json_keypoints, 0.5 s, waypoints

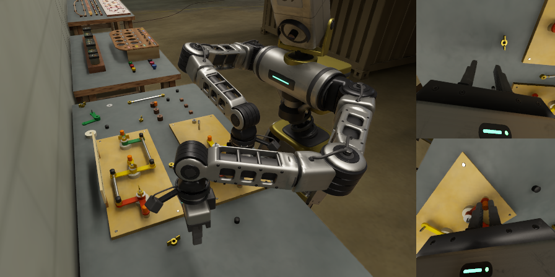R 340 117 913, 0 0 -100, 61 79 0, 13. L 560 239 947, 1 0 -100, -27 -96 0, 39. Base. Camera 738 610 1496, -41 -71 -58, -86 51 -1
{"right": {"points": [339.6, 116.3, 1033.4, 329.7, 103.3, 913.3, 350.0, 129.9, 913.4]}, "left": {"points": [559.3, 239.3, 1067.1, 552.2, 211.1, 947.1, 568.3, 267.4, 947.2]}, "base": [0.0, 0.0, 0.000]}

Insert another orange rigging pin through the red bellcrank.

{"right": {"points": [339.9, 116.1, 1028.1, 325.3, 97.3, 908.1, 354.5, 135.9, 908.2]}, "left": {"points": [559.9, 239.5, 1067.1, 551.7, 211.2, 947.2, 568.7, 267.3, 947.1]}, "base": [-0.6, 0.0, 0.000]}
